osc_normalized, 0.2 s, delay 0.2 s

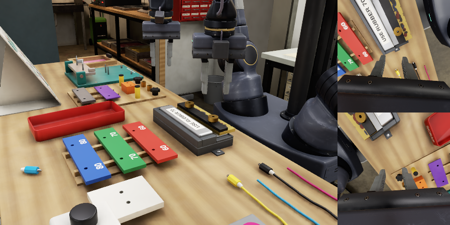R 353 -221 1009, 0 0 -100, 91 -42 0, 38. L 371 81 1018, 0 0 -100, -87 50 0, 38. Base. Camera 786 613 1243, -44 -80 -40, -88 48 1

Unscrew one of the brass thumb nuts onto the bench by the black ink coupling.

[-0.022, -0.002, -0.062, 0.000, 0.001, -0.261, 0.31, -0.058, -0.065, -0.090, -0.009, 0.006, -0.603, 0.31, 0.000, 0.000, 0.000]
